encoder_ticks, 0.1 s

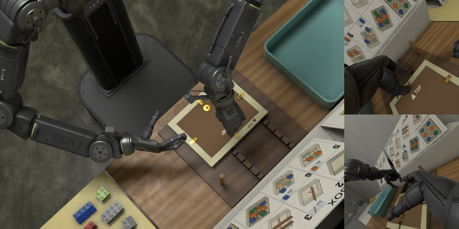R joints 3 47 -36 97 162 -29 -35, 442 -119 150, -5 100 0, 100 5 0, 81, tips 13 -10 103, 18 89 104, 3 90 105, -11 90 102, -24 88 86. L joints 89 15 -117 88 56 -51 80, 547 -8 127, -12 1 -99, -97 22 12, 18, tips 13 -15 104, 13 -57 105, 5 -36 62, -8 -34 55, -18 -33 50. Torso joints 765. Base. Camera 860 -317 1457, -31 16 -94, 68 73 -10
2086,2578,1641,3156,3892,1713,1647,81,13,-10,103,18,89,104,3,90,105,-11,90,102,-24,88,86,3058,2223,722,3055,2682,1464,2954,18,13,-15,104,13,-57,105,5,-36,62,-8,-34,55,-18,-33,50,765,0,0,2048

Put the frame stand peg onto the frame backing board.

2086,2579,1641,3157,3892,1713,1647,81,13,-10,103,18,89,104,3,90,105,-11,90,102,-24,88,86,3050,2119,729,2889,2735,1533,2841,14,13,-21,104,13,-54,104,5,-37,61,-8,-33,55,-18,-33,49,765,0,0,2048
